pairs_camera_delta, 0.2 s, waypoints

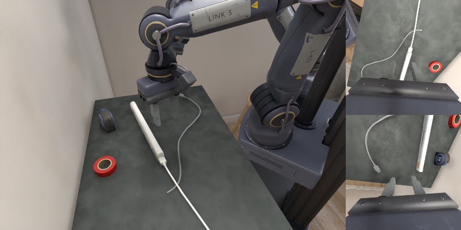R -38 -168 775, -23 85 47, -79 11 -60, 44. L -19 5 533, 5 78 62, -83 37 -41, 42. Camera 488, -4 -78 -62

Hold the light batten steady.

R: position x=-43 y=+30 z=-7 rotation rx=-2.9 ry=+0.9 rz=+5.5 | L: position x=-11 y=+40 z=+4 rotation rx=+0.1 ry=+2.9 rz=+2.8
